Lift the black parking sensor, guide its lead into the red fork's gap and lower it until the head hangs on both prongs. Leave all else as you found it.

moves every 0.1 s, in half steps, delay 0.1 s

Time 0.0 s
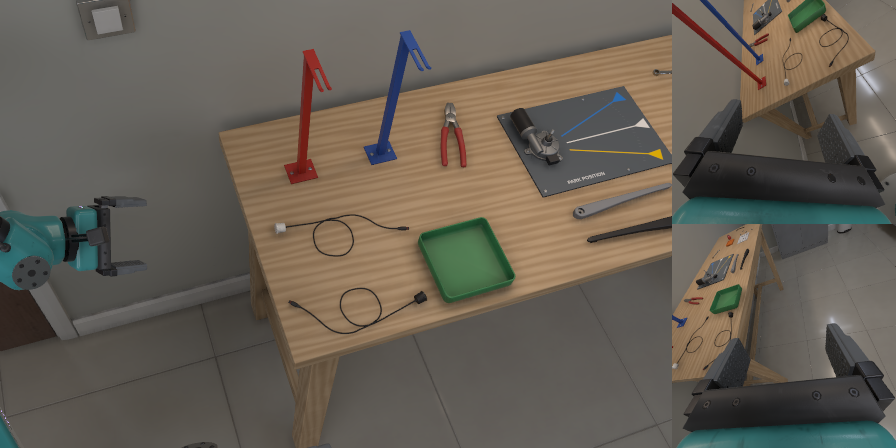C558 R521766305585537538536513408094 L440765402585540535502564423094

hold
L506502500498498501500
L515506500496498501500
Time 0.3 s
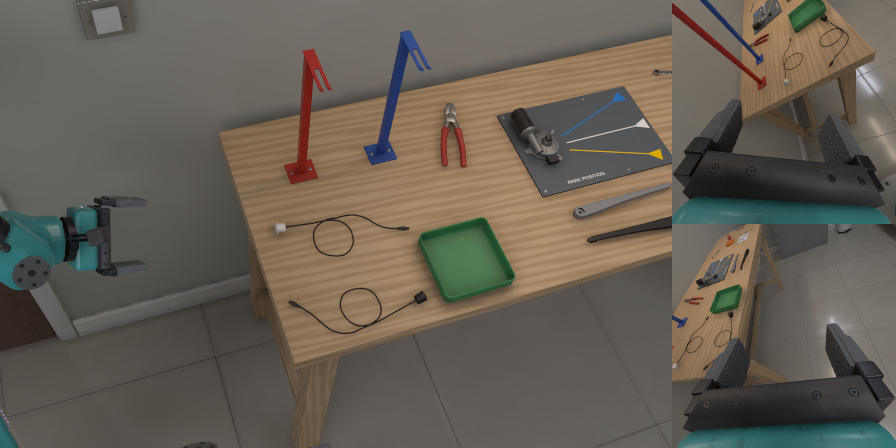C558 R521766305585537538536513408094 L441765402585540536502564423094

L534510499494496500500
L554516500489490500500
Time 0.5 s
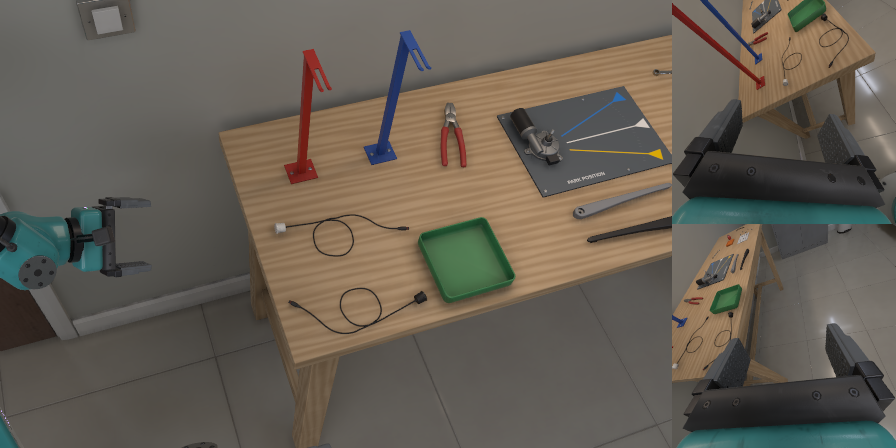C558 R521766305585537538536513408094 L444766402584541536503562422094

L575524500486488501500
L588528500484488502500
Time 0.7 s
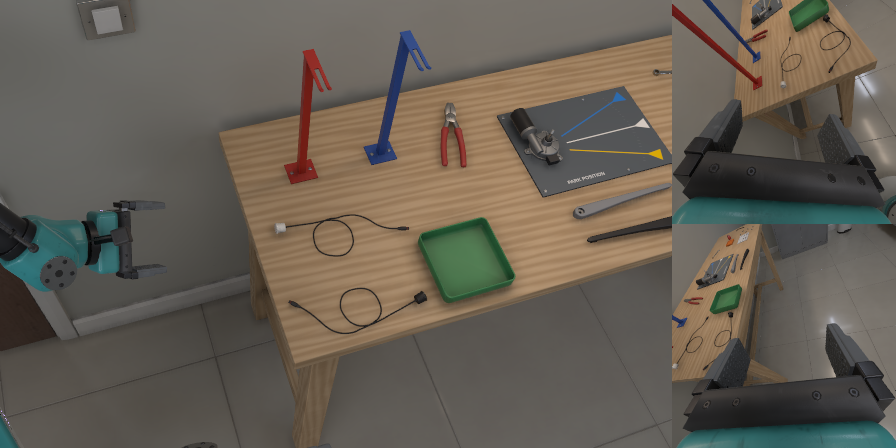C558 R521766305585537538536513408094 L452769403582543537507558419094

L596528499484488502500
L599530500484488502500
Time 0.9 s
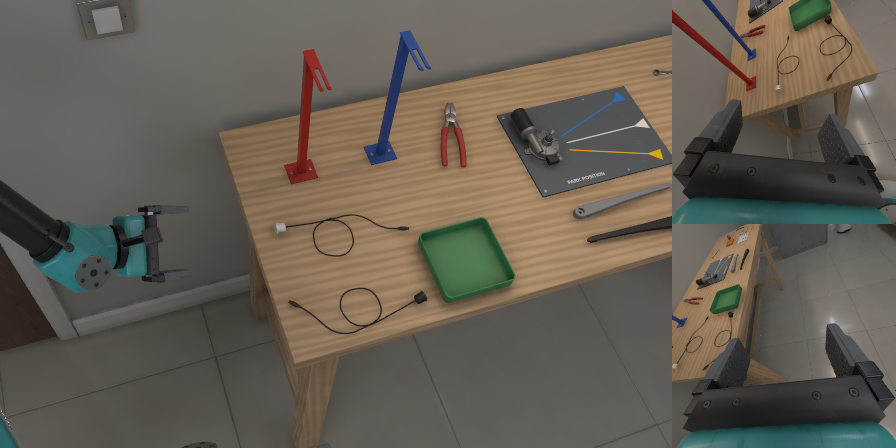C558 R521766305585537538536513408094 L462772403580546538510553416094

L599530500484488502500
L599530500484488502500
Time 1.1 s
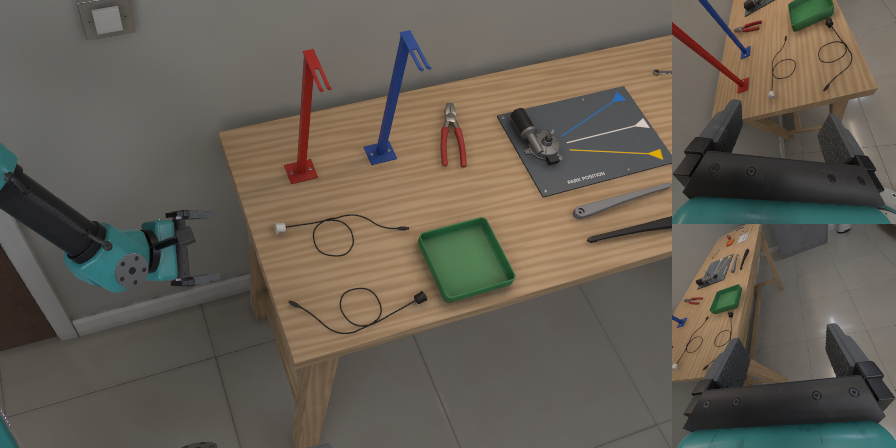C558 R521766305585537538536513408094 L473775403578549539514548413094

L597528500486490501500
L597530500486488501500
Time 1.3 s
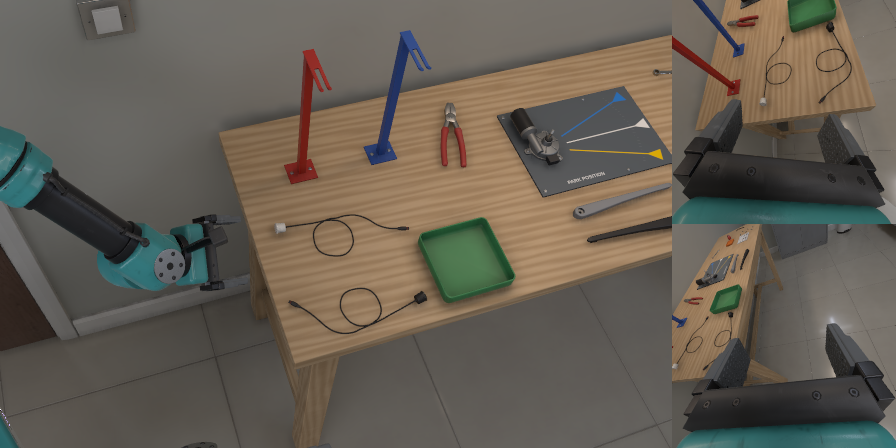C558 R521766305585537538536513408094 L484778403576552540517543411094

L597530500484488502500
L596528499484488502492
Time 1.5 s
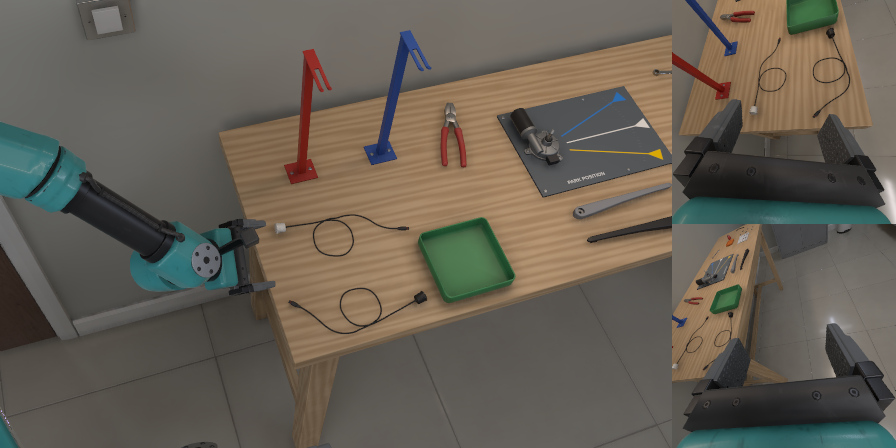C558 R521766305585537538536513408094 L495781403573555540521537410094

L597528500483488500500
L597528500483490500490
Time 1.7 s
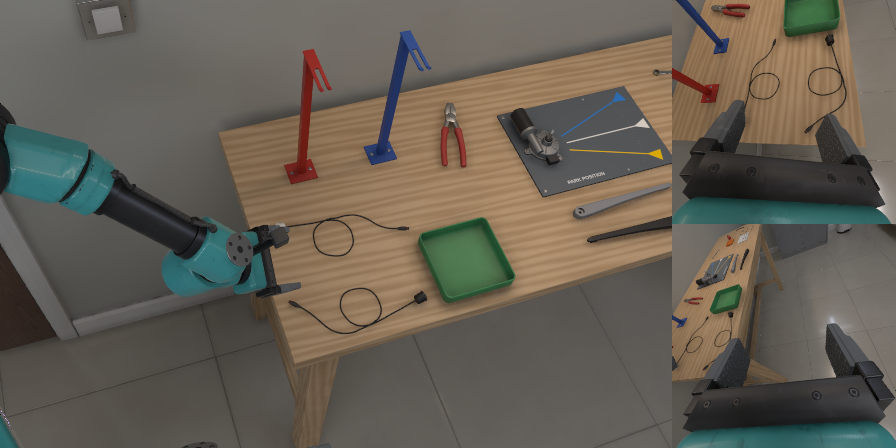C558 R521766305585537538536513408094 L506785403571558540526532409086

L597528500486490501500
L596528499486488501492
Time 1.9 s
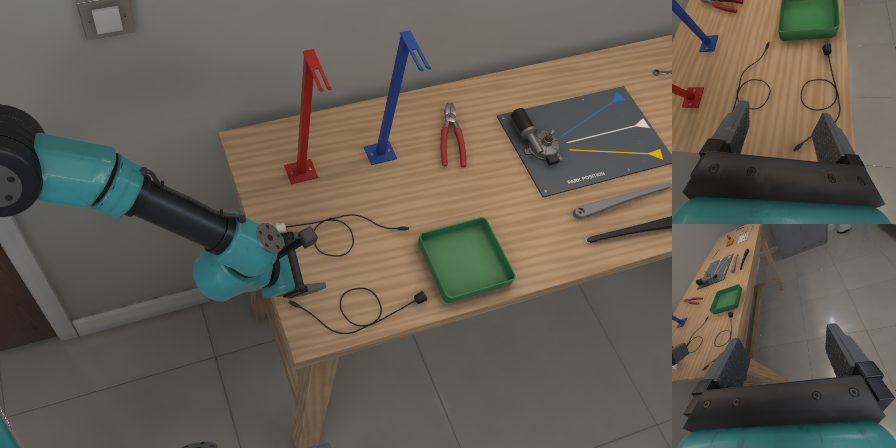C558 R521766305585537538536513408094 L517788403569561540529527408078

L596528499484488502500
L597528500484490502492
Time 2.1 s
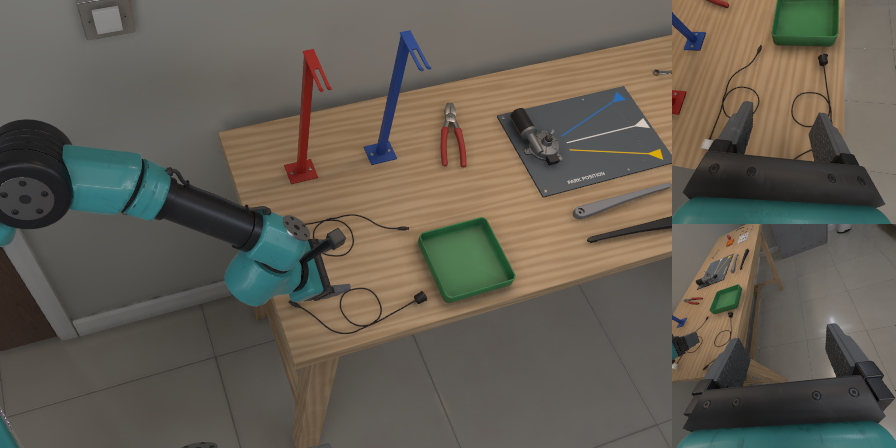C558 R521766305585537538536513408094 L527791403566564539534521408070

L597530500485490500500
L595528501485490500500
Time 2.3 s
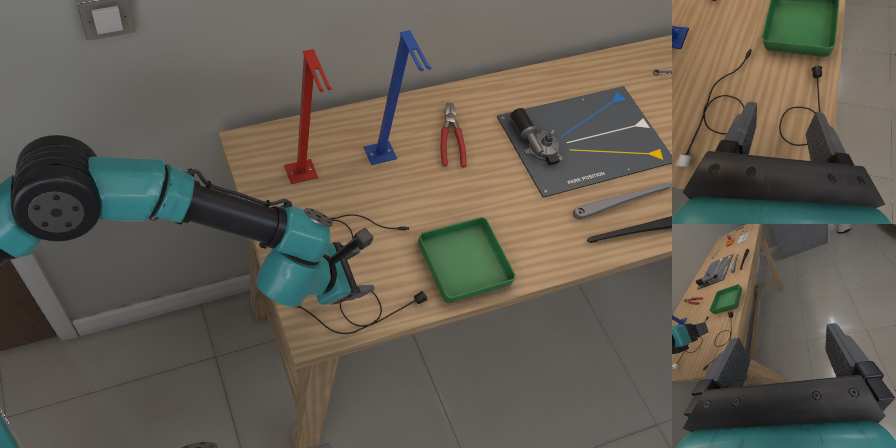C558 R521766305585537538536513408094 L538794403564566538537516409062

L595528501484488502500
L591528501484488502500
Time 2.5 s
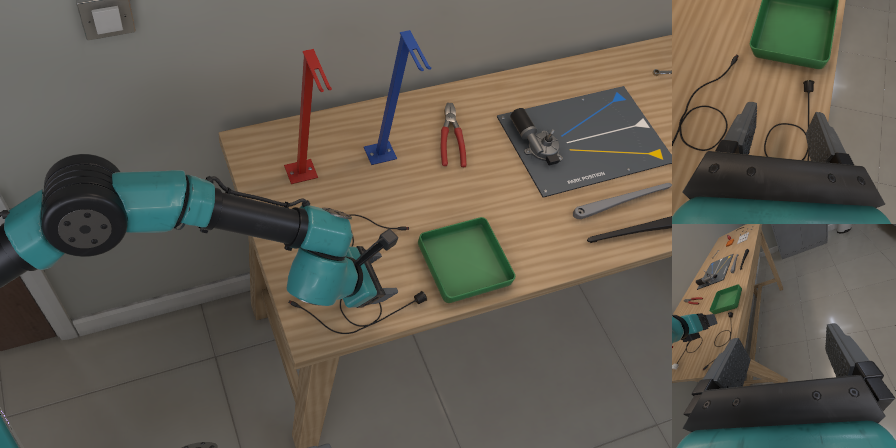C558 R521766305585537538536513408094 L549797404562569537542511410062

L581526498485490500500
L566520500485490500500
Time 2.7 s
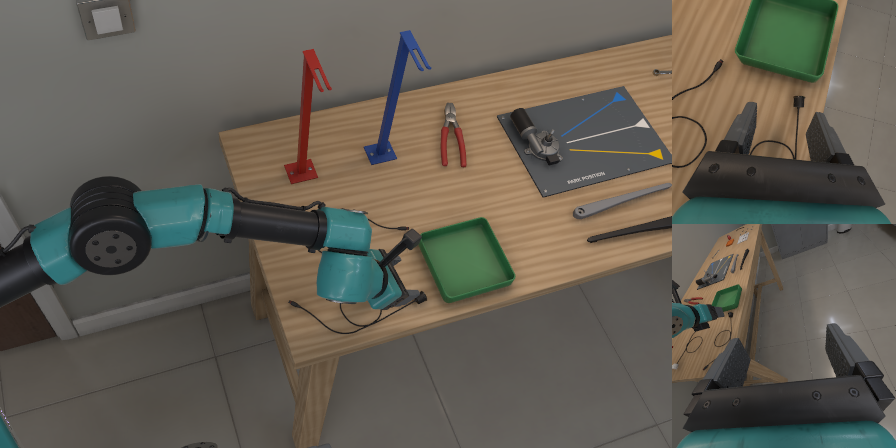C558 R521766305585537538536513408094 L558800404560572535546506411062

L545512499489490500500
L528510500494494500500
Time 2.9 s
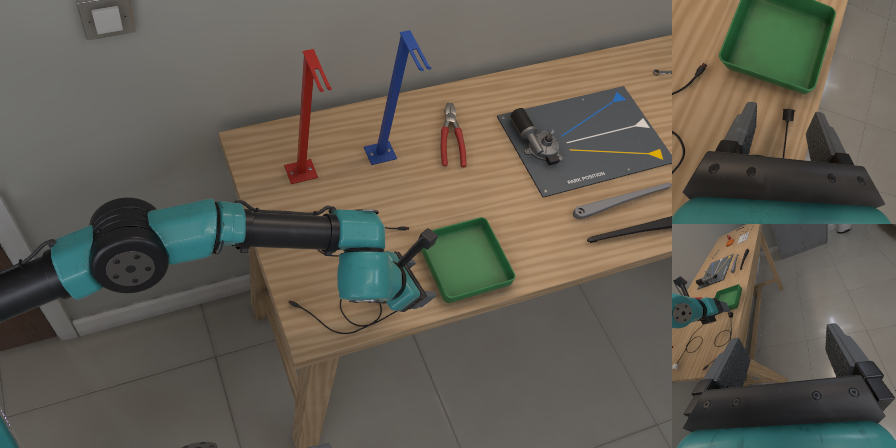C558 R521766305585537538536513408094 L563802404558574534549502413062

L515504500496498500500
hold
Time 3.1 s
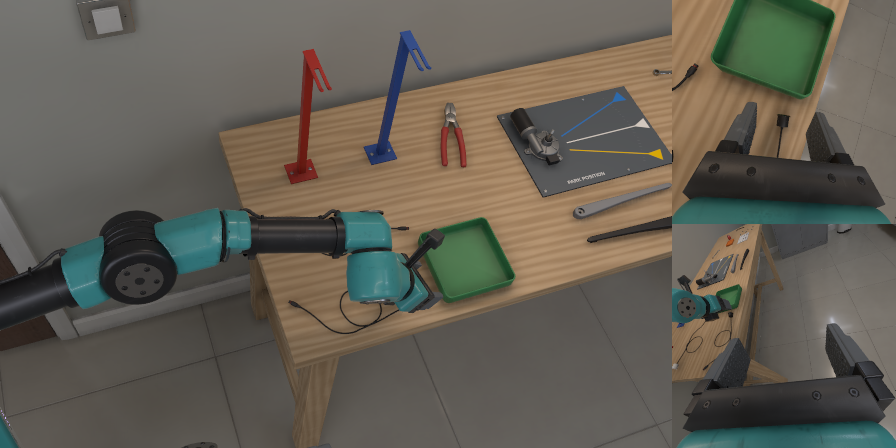C558 R521766305585537538536513408094 L565802404558574533550500413062

L502500499
hold
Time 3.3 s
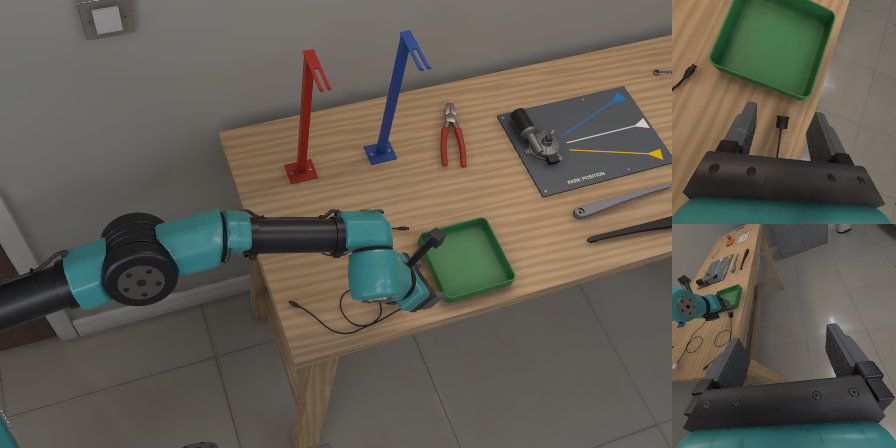C558 R521766305585537538536513408094 L565802404558574533550500413062

L500500500
L501504502
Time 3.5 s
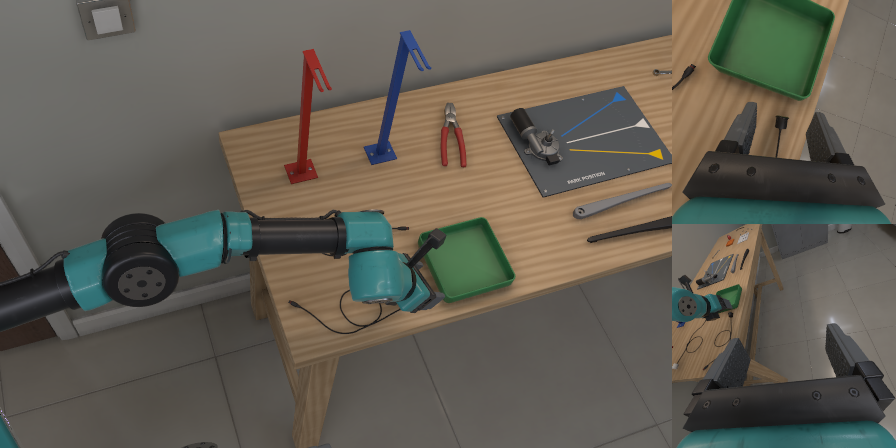C558 R521766305585537538536513408094 L565802403558574533550500413062

L505512502500500500490
L510522503
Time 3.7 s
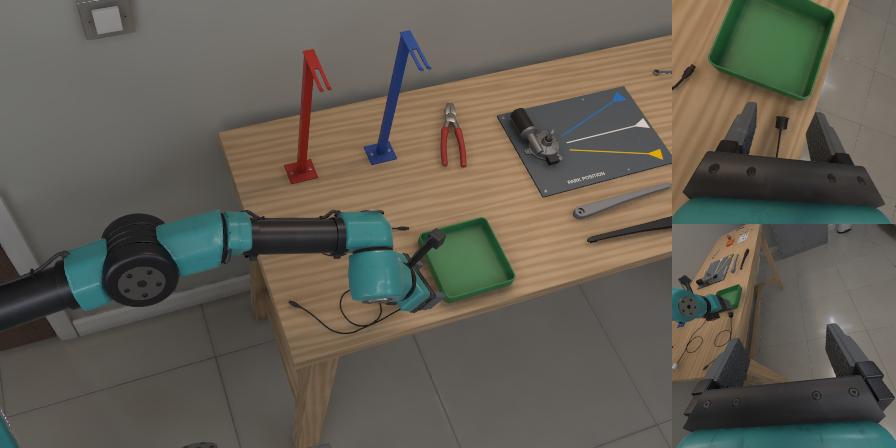C558 R521766305585537538536513408094 L566803404558574533550500413061

L515532505500500500481
L515538505
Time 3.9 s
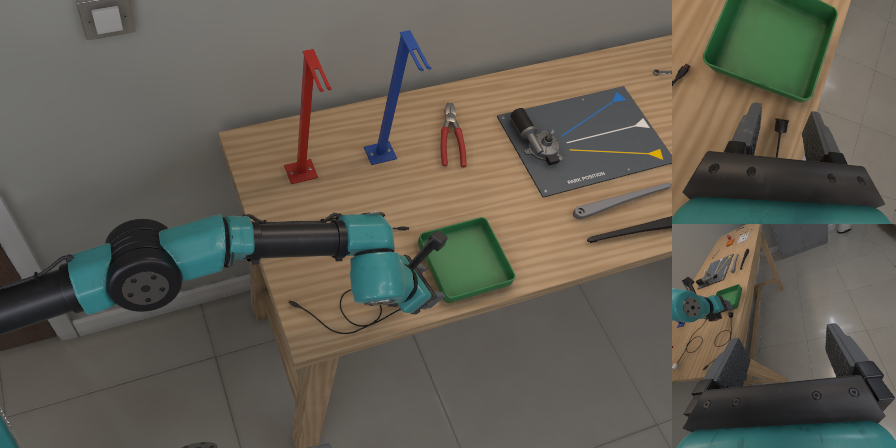C558 R521766305585537538536513408094 L567807404558574533550500413044

L513534506502500499491
L510522505
